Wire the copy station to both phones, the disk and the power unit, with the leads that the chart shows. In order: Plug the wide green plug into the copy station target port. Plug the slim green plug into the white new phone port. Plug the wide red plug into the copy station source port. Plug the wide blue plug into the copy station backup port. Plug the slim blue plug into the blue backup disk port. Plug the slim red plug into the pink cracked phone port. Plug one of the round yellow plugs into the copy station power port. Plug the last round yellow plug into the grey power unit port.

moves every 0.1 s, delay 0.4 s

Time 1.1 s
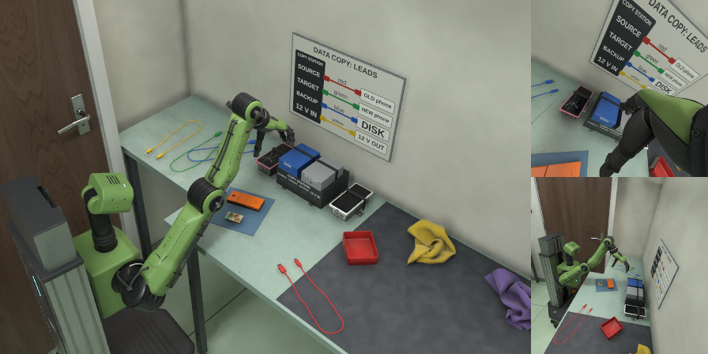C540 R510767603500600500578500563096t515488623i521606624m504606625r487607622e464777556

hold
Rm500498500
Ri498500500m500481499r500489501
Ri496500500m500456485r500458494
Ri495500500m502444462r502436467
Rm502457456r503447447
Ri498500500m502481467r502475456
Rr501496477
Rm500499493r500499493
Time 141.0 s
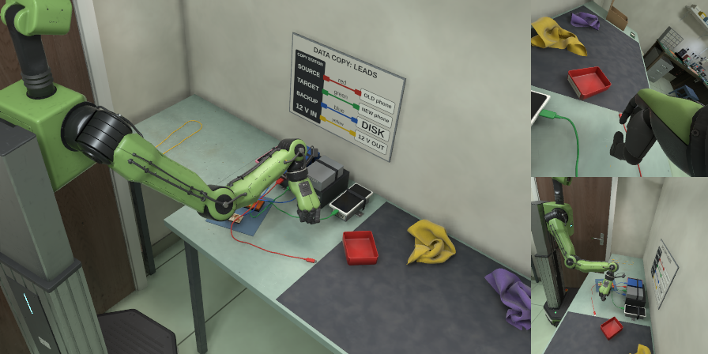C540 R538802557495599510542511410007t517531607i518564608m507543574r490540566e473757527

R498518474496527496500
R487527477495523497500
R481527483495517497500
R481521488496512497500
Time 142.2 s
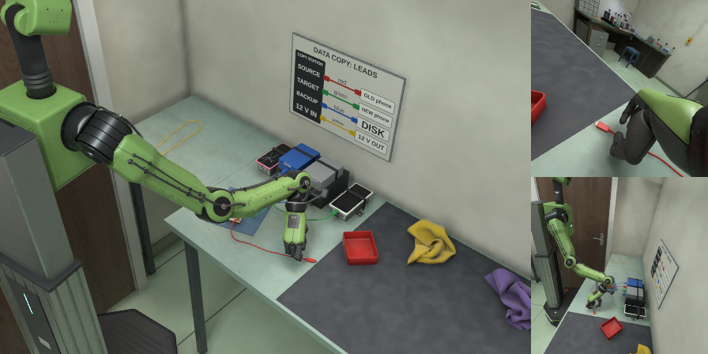C540 R534819538515599496474500403007t517531607i518564608m507543574r490540566e472759527

R501502499
R502504499500500501500
R503505498501500501500
R503504499501499501500
R503504498501499501500
R503504498501500501500
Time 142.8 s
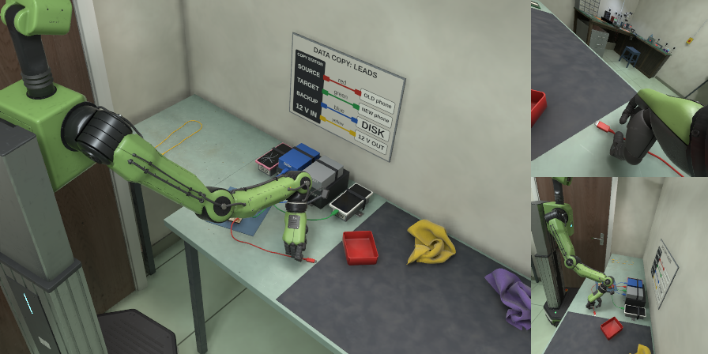C540 R534820538515599496474500403007t517531607i518564608m507543574r490540566e472758527

R503505498501500501500
R502505500501500501500
R500506500
R499506500
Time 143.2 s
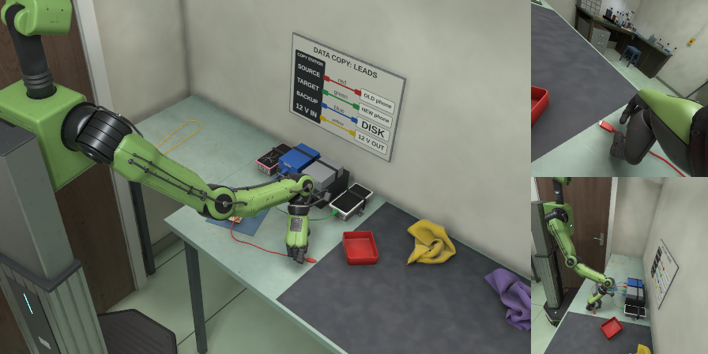C540 R535822537513599497475501403007t517531607i518564608m507543574r490540566e473757529

R500506500501500500500
R500506500501500501500
R500505501
R500500500500500500500
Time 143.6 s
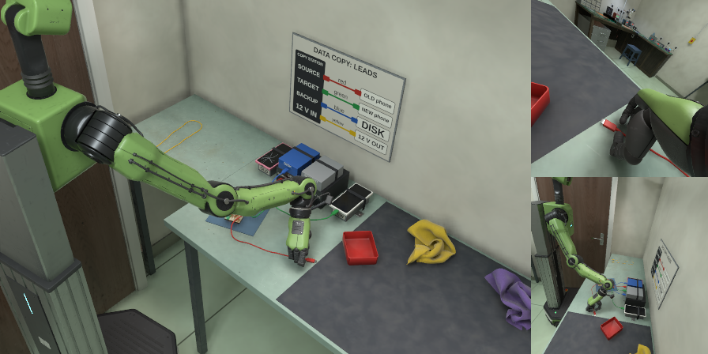C540 R536824537512599498475502403007t517531607i518564608m507543574r490540566e473756530

hold
R500500500
hold
hold
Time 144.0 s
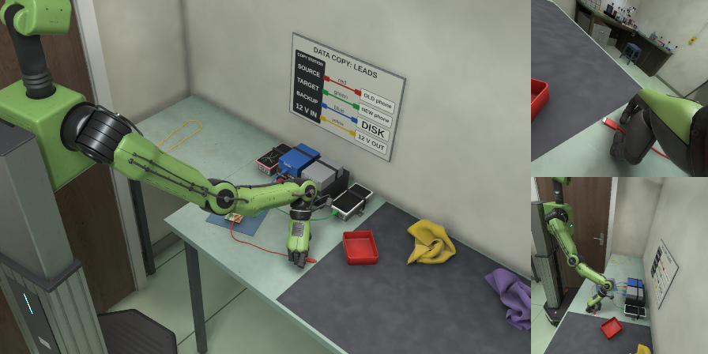C540 R536825537512599499475502403007t517531606i518563607m507543574r490540566e474756531

hold
Rt500502500i500499500
Rt500505500i500495500
hold
Ri500495500
Ri500495500
Rt500501500i500495500
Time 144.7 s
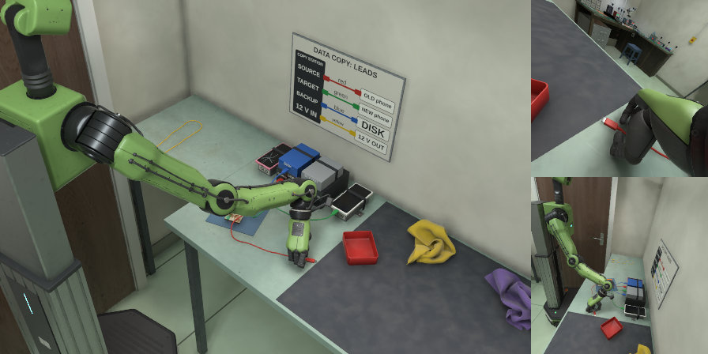C540 R536825537512599499475502403005t517532607i518562608m507543574r490540566e474756531

Rt500501500i500495500
Rt500502500i501495500
Rt500503500
R500501500t500503500
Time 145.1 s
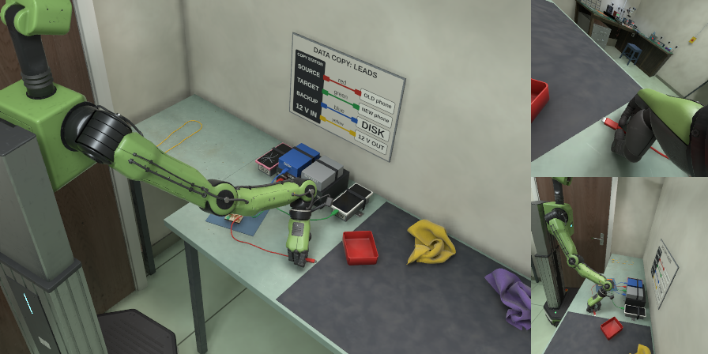C540 R536825537512599499475502403000t517536607i519556608m507543574r490540566e474756531

Rt501504498i501496498m500500499r500500499
Ri501495497m500500498r500500498
hold
Rm500500498r500500498
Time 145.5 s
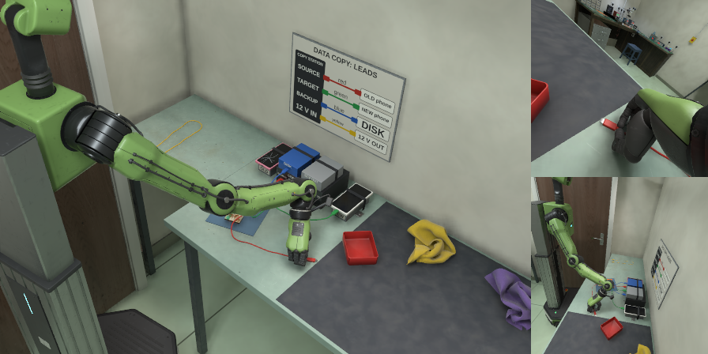C540 R536825537512599499475502403000t517537607i519553608m507543574r490540566e474756531

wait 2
R500490501499498499500
R499480502498496499500
R497476503498491497500
R494477504499487496500t500505498i500495498m500500499
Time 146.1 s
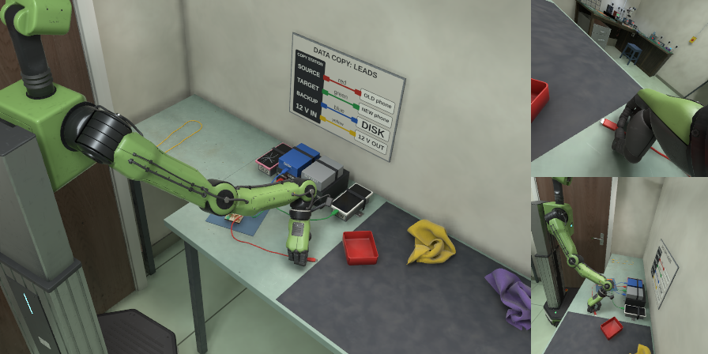C540 R536826537512599499475502403000t518537606i520552608m507543572r490540564e474756531

R491479506500483494500t500505497i500495497r500501499
R489479507501481493500t501506497i501494497m500500498
R488478507501478493500t501507496i502493496r500500498
R488476507501477493500
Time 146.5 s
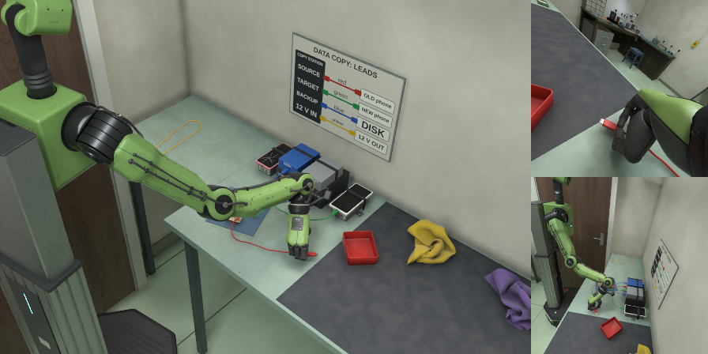C540 R535818538515599498483501401000t518537607i520552608m507543572r490540564e471760523

R487476508501477493500t501508495i500492495r500500499
R487476508501477492500
R487477509501477492500t502510495i498492495m500501499r500501499
R488478509501479492500
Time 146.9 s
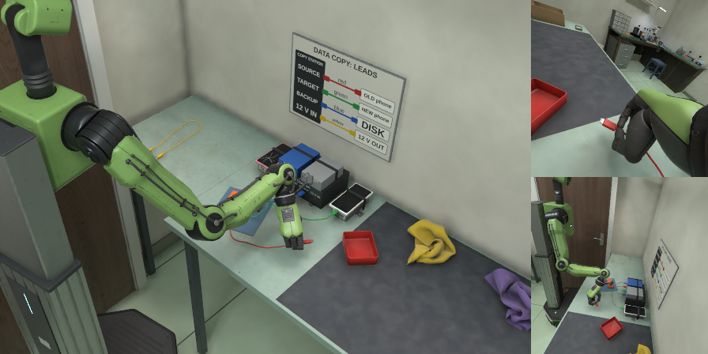C540 R531809541524597505512502401000t518537607i522551608m507543570r490541562e465764509

R489481508501481493500t502511494i499491494m500501498
R491484507500484495500t502512494i502489493r500500499
R494491505500491497500t502512493i502489492m500500497r500501498
Rt503513493i503488492m500500497r500501497
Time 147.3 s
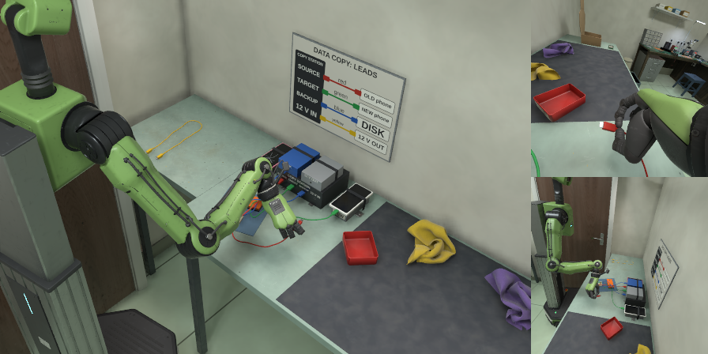C540 R526799545532594516544500410000t517537607i521551608m507544569r490541561e463762495

Ri502488491m500500497
R500501501500500500500m500501497r500501498
hold
hold
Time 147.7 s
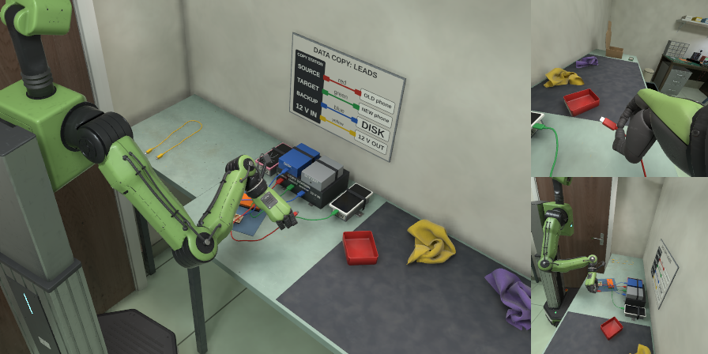C540 R523793547534591522559497420000t517538607i520551609m507544567r490542559e463759489

B500500501
B499500507
B498500520
B497500535
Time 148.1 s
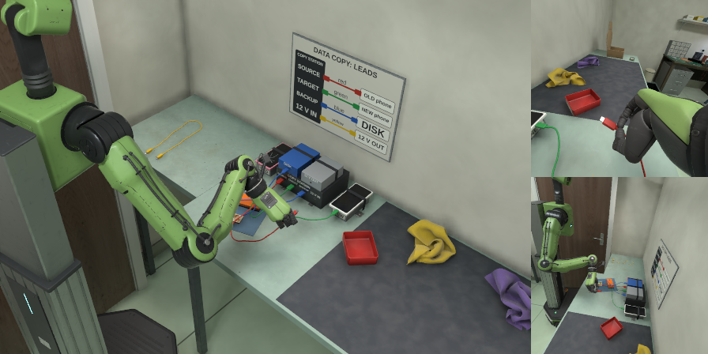C540 R523793547534591522559497420000t517538607i520551608m507545563r490543557e463760489

R500499501 B496500549
B494500560
R499499501 B493500569
B493500575
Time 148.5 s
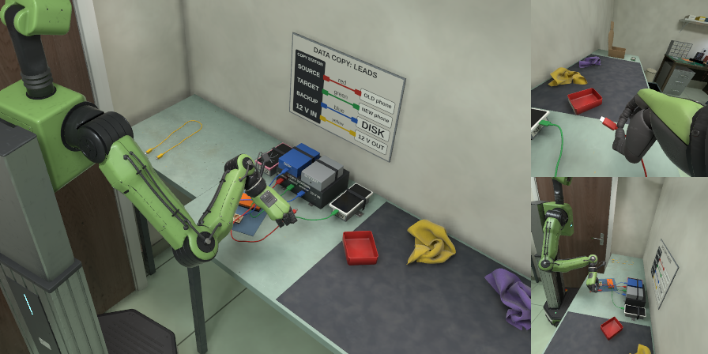C540 R522793552533591524562498422000t517538607i520551609m507545563r490543557e464760494

R499500501 B493499578
B493499578
R500500501500500500500 B493499574
B494499568
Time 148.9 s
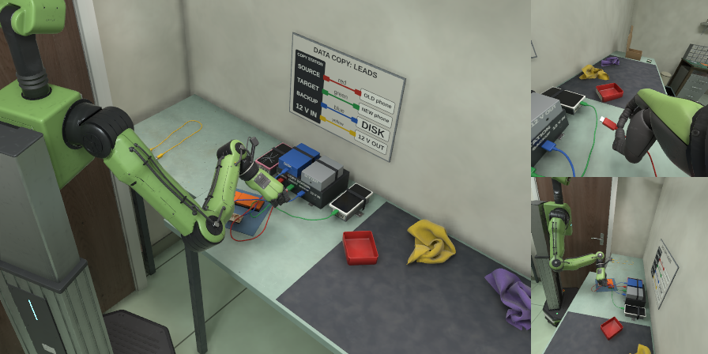C540 R514793577529591529575498434000t517538607i520551609m507545563r490543557e468760511

B495500559
B496500547
R500500500 B497500534
R500500499 B498500519
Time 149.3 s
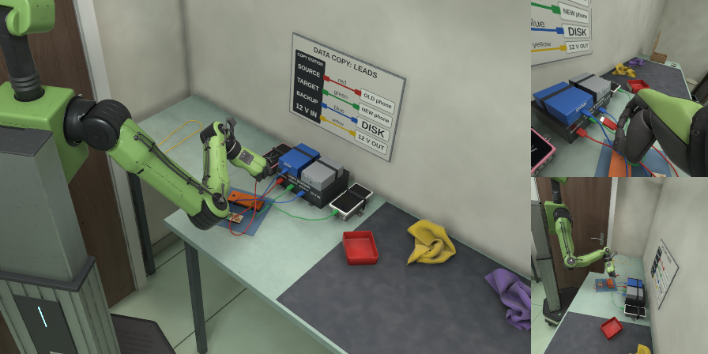C540 R499793606521591534588498452000t517538607i520551609m507545563r490543557e468760530

hold
R501500499
hold
hold
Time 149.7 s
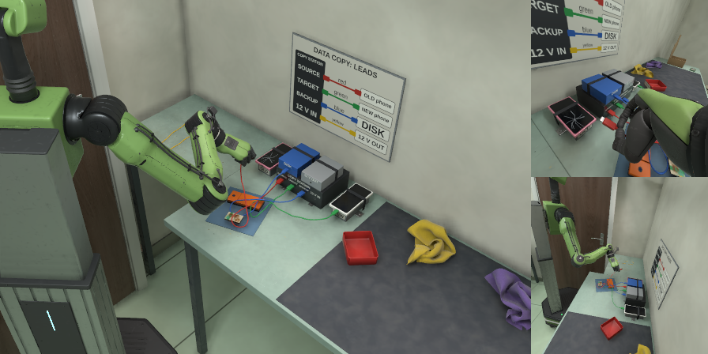C540 R487793621517591537593498463000t517538607i520551609m507545563r490543557e466760540

hold
R503509501496504503500
R506519503493509506500
R509529505489514509500
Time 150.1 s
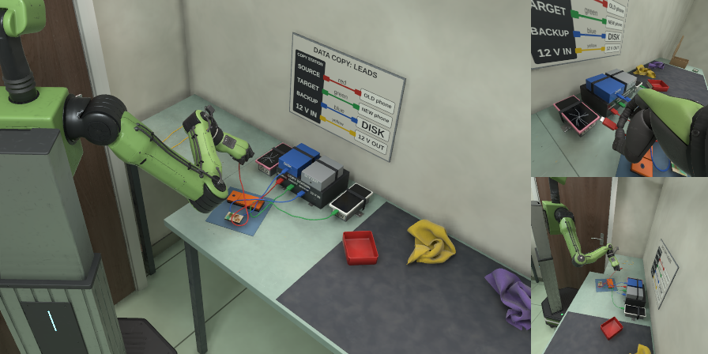C540 R487793621517591537593497463000t517538607i520551609m507545563r490543557e466760540

R509533505487516511500
R508533505487515511500t502514492i502487491r500500499
R507529504489513510500t503516490i503485489
R506522502492510508500t503518489i503483487
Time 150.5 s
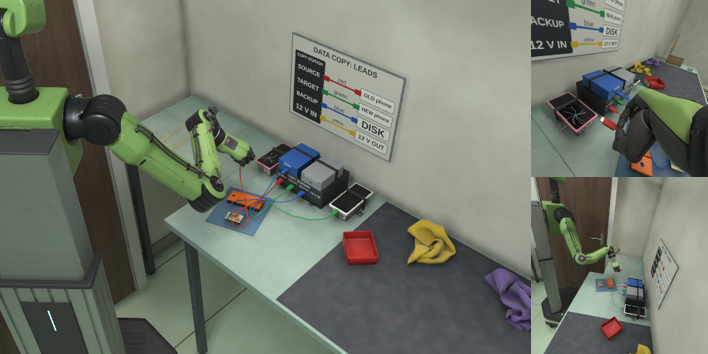C540 R488799621515594530590500456000t517538607i520551609m507545563r490543557e462763547

R504516500494507505500t504520487i504482485
R502508499497504503500t504521486i505481484
hold
hold
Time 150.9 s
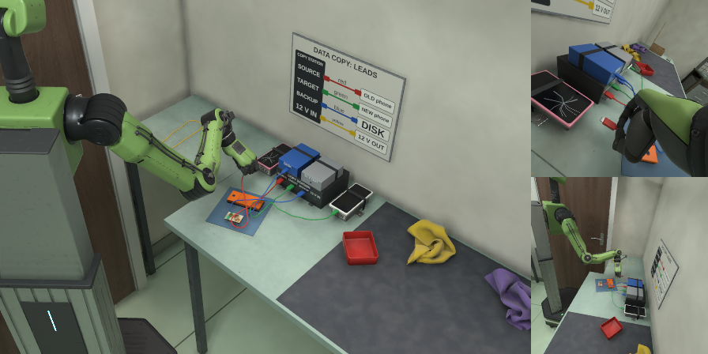C540 R491812623504599510578503438000t517538607i519552609m507545563r490543556e455765562

R500500499500500500500
R500500500
hold
hold
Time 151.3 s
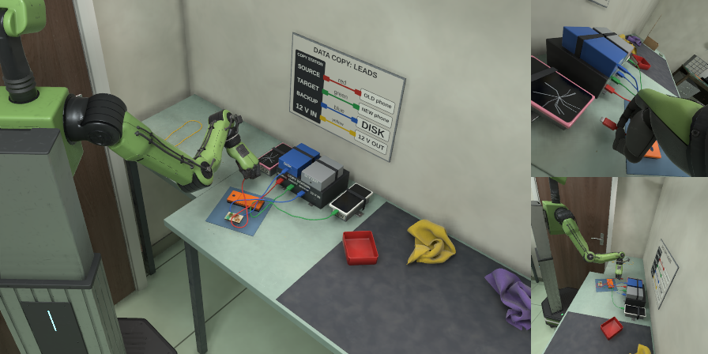C540 R492815623501600506575503434000t517538606i519552609m507545563r490543556e454764564

hold
R500500501
R502500503501501500500
R503501504
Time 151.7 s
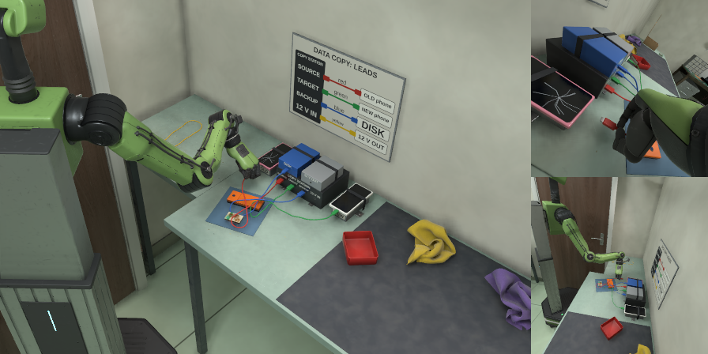C540 R492815623501600506575503434000t517538607i519552609m507545563r490543556e454764564

R503501505501501500500
R503500505501500500500
R503500505502500500500
R503501505
R503501505501501500500
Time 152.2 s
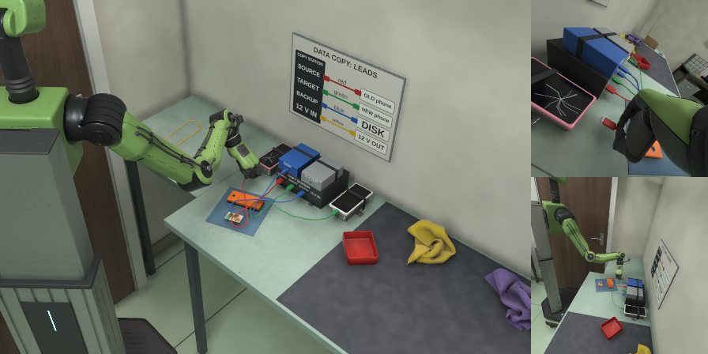C540 R493816624501600507575504433000t517538607i519552609m507545563r490543556e454764566

R503500505
R504499505501500500500
R504499504
R504500504500500501500
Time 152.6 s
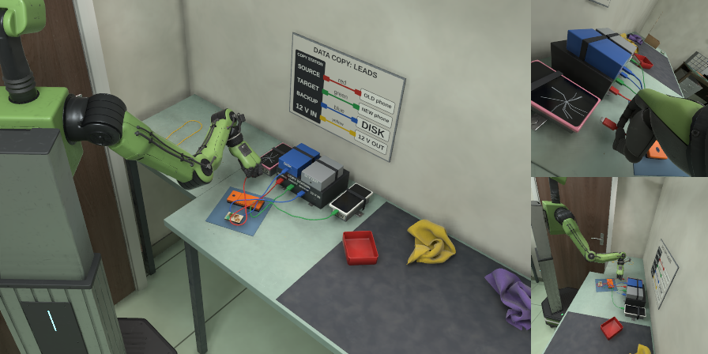C540 R494816626500600509574506433000t517538607i519552609m507545563r490543556e454763568

R504500505
R504500505
R504500504501500500500
R504499504t504521485i505480483
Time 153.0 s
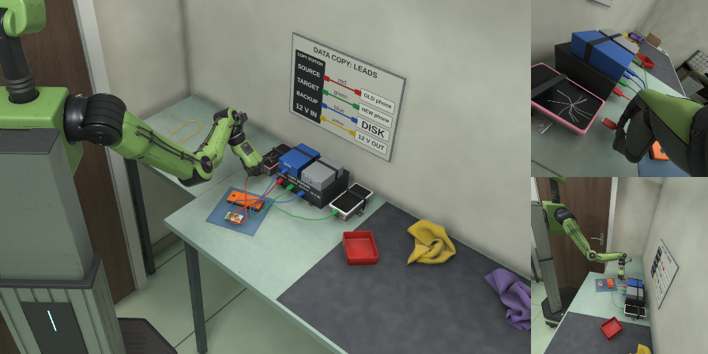C540 R496816628500600510574507433000t517538607i519552609m507545563r490543556e454762570

R505499506501500500500
R507499507
R507500508501500501500
R506499508
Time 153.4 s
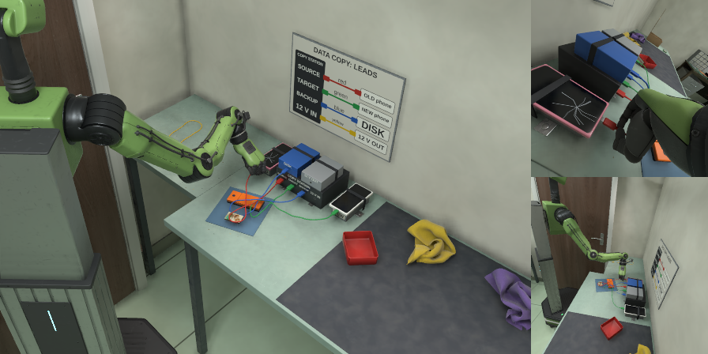C540 R497816629499599510574508433000t516538606i519552609m507545563r490543556e454761571

R505500507501499500500
hold
hold
R501502502500500500500
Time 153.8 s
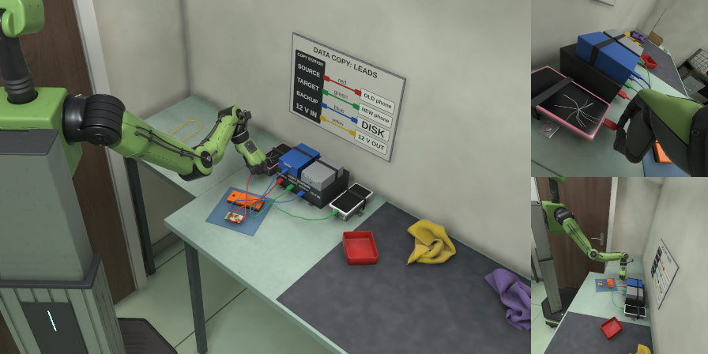C540 R498816630498599510574509433000t515538606i519552609m507545563r490543556e454760573

hold
R502502502
hold
hold
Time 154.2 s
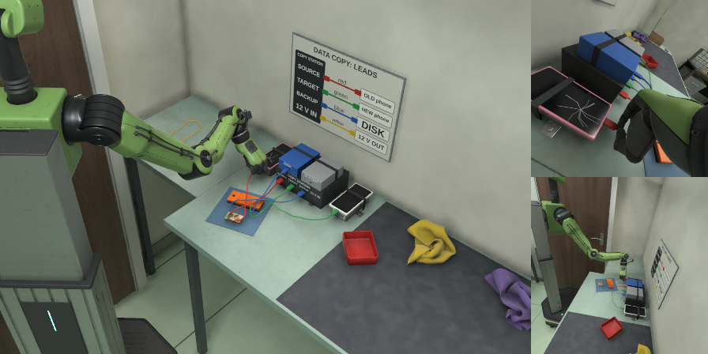C540 R498816630498599511574509433000t515539606i519552609m507545563r490543556e454760573

R501501501500500500500
hold
hold
hold
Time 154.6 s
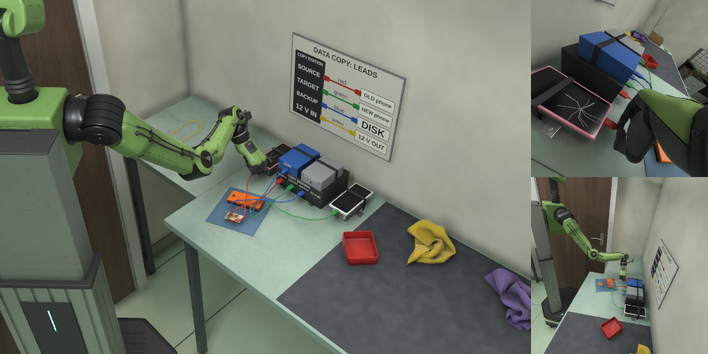C540 R498816630498599511574509433000t516539606i519552609m507545563r490543556e454760573

hold
Rt504517489i504484487m500499501r500499501
Rt503506495i501496494m500498504r500499505
Rt502496500i499508498m500497508r500497509
Rt502493501i499510499m499499509
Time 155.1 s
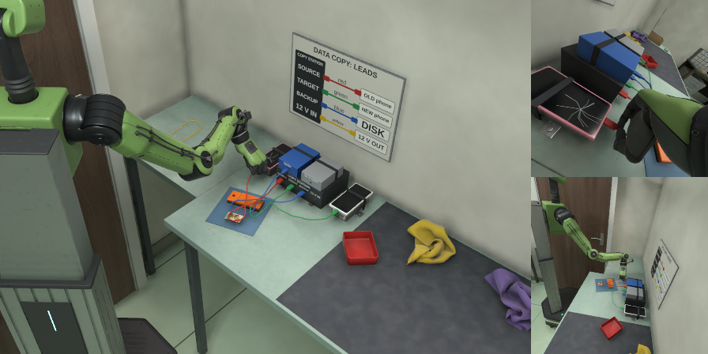C540 R498816630498599511574508433000t516538606i519552609m507545563r490543556e454760573

Rt502491503i499511501r500499505
Rt501493502i499506501m500501504r500500502
Rt500498500i499501500
Rt500501499i500499500r500500501
hold
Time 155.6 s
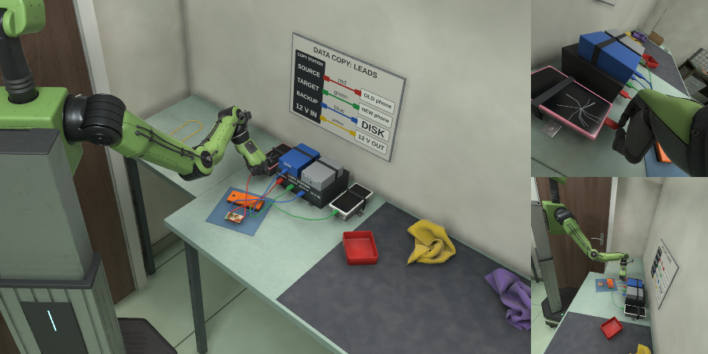C540 R498817631498599511574509433001t517534606i518560607m506543571r490540564e454760573

Ri500499500
hold
hold
R498485497499498498500t500499500i500501500
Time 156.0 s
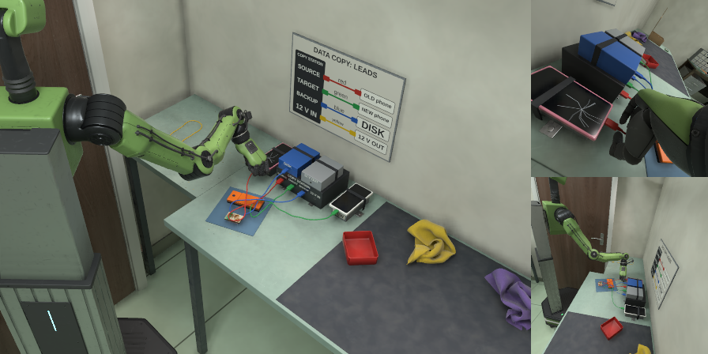C540 R498817631498599511574509433006t518531607i518563608m507543574r490540566e454760573

R497471495499494496500
R500464495499485494500
R504466497499477493500
R507469500499472492500
R507472503499471491500
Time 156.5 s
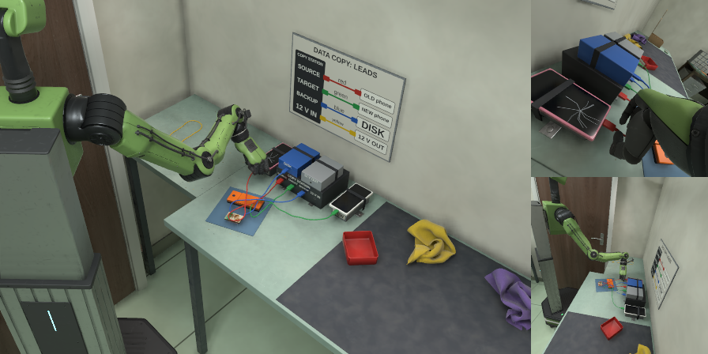C540 R498811630501599510576506436007t518531607i518563608m507543574r490540566e456761570

R507473505498471490500
R506473507498472489500
R505473508497472489500
R503475509497473488500
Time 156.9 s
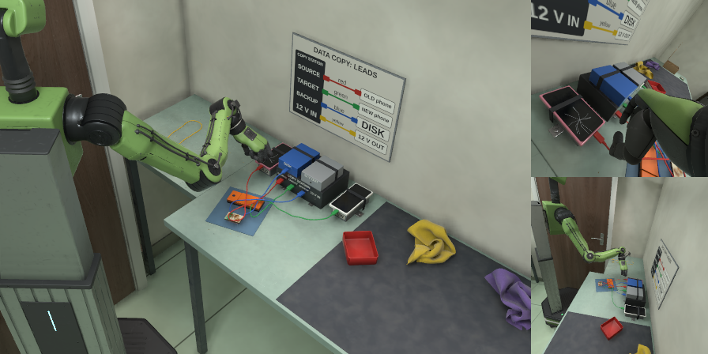C540 R500798629508599511594496468008t518531607i518563608m507543574r490540566e463759559

R502475509497473487500
R502477509498474487500
R501480509498477488500
R500484508498481490500
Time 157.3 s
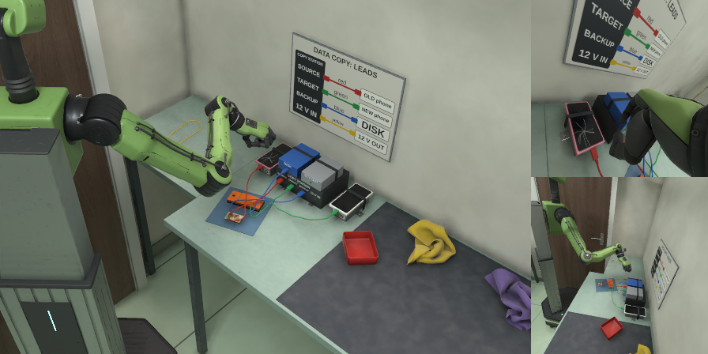C540 R503787632520597512598479507008t518531607i518563608m507543574r490540566e470754550

R500491505499489494500
R500497502500496498500
hold
hold
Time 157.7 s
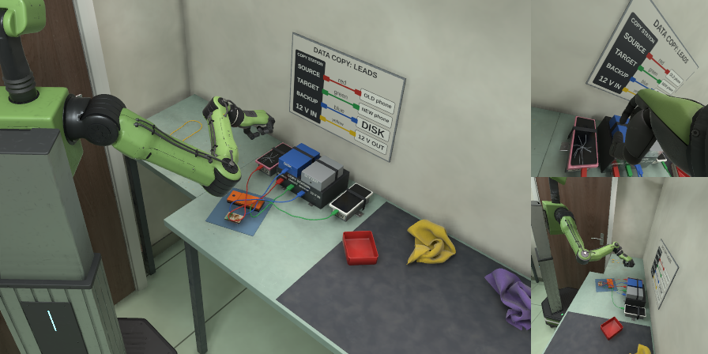C540 R504778636532593517585464539008t518531607i518563608m507543574r490540566e477747544

B500500503
B500500513
B500500527
R499499502 B500500543
R498499502 B500500555
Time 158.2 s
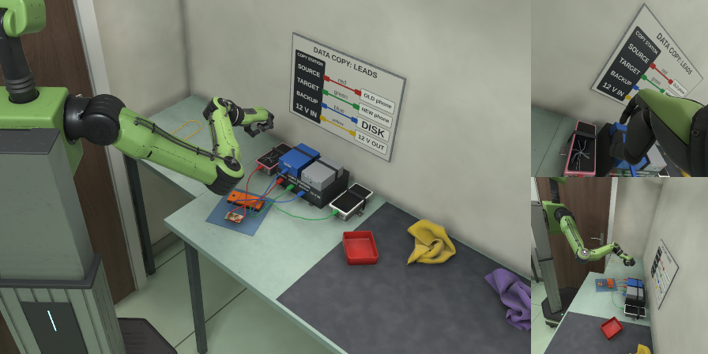C540 R504777637533593518582462542008t518531607i518563608m507543574r490540566e477746543

B500500565
R499500500 B500500571
R499500500 B500500577
B500500578
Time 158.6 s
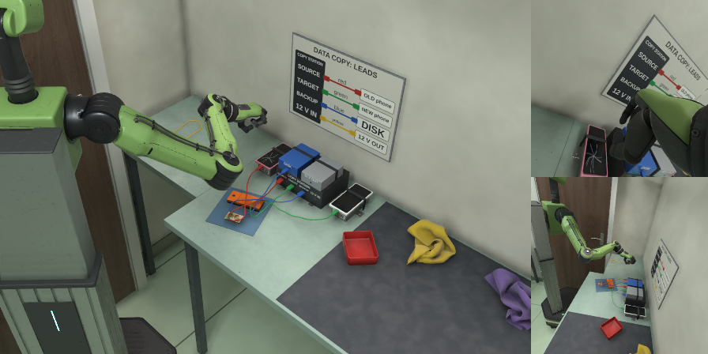C540 R493777649531593521579463549008t518531607i518563608m507543574r490540566e474746555

B500500576
B500500571
B500500563
B500500553
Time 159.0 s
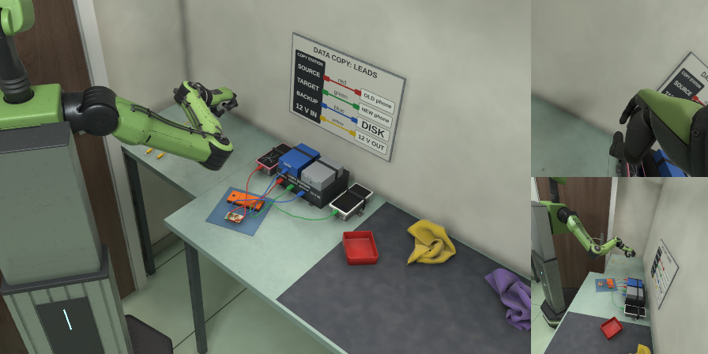C540 R464777673526593527567463564008t518531607i518563608m507543574r490540566e464746578

B500500541
R501500500 B500500527
B500500512
R502500499
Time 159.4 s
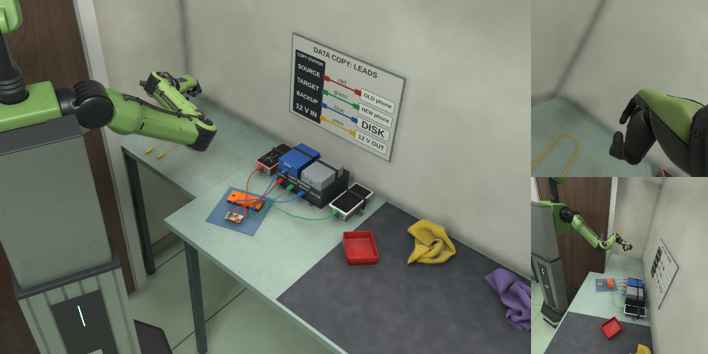C540 R432777689520593531553463576008t518531607i518563608m507543574r490540566e452746596

hold
hold
hold
hold
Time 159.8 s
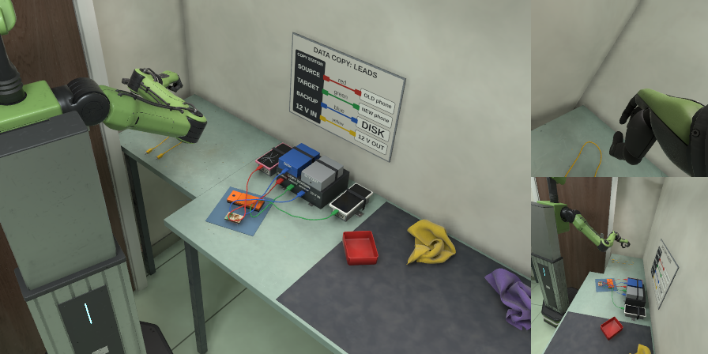C540 R421777694518593533548463580008t518531607i518563608m507543574r490540566e448746600

R500501500
R500506500e500507500
R500514500e500515500
R500522500e500521500
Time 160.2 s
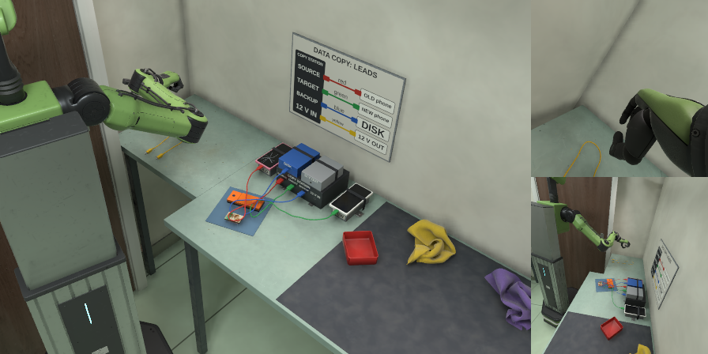C540 R421777693518593533548462579008t518531607i518563608m507543574r490540566e449746600

R499527500e500524499
R499528500e499525499
R499526500e499525499
R499524500e500524500
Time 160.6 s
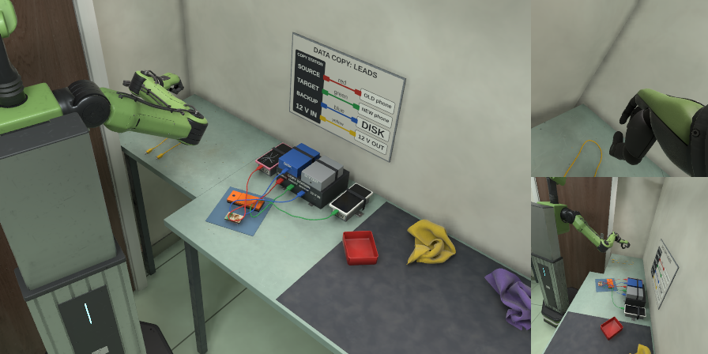C540 R422781693518593533548463579008t518531607i518563608m507543574r490540566e449751600

R499524500e500523500
R499524500e500523500
R499523500e500523500
R499519500e500522501
